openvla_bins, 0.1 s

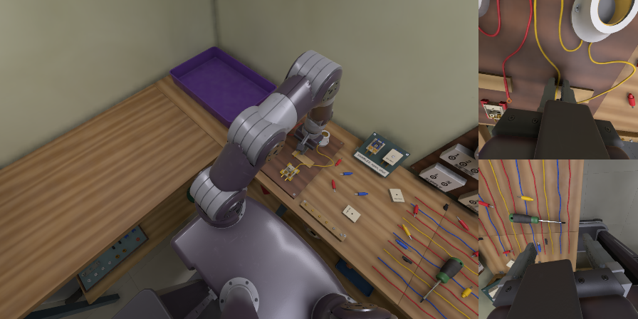R 590 348 456, 1 48 88, -62 70 -37, 94. L 266 -43 842, 0 48 88, 69 63 -34, 16. Base. Camera 739, 0 -48 -88

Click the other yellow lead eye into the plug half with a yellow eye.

128 128 128 128 128 128 255 128 128 128 128 128 128 42 128 128 128
